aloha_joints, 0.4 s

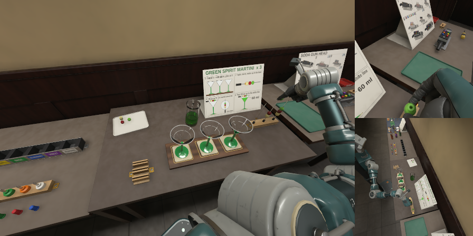R joints 126 125 -95 89 43 -77 71, 195 -791 1035, 41 -11 -91, -26 -96 -1, 6, tips 16 33 124, 16 61 126, 7 45 63, -11 43 56, -22 42 51. Torso joints 697. Base. Head -38 46. Camera 113 -56 1420, 55 -42 -72, -61 -79 0
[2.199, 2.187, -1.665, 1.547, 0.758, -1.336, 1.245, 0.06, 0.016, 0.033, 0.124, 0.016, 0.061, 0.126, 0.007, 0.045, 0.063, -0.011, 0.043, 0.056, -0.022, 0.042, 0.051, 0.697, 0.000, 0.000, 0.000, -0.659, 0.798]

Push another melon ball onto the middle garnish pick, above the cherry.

[2.205, 2.185, -1.713, 1.516, 0.753, -1.286, 1.258, 0.00, 0.018, 0.046, 0.120, 0.017, 0.049, 0.121, 0.007, 0.045, 0.063, -0.011, 0.043, 0.056, -0.022, 0.042, 0.051, 0.697, 0.000, 0.000, 0.000, -0.656, 0.799]
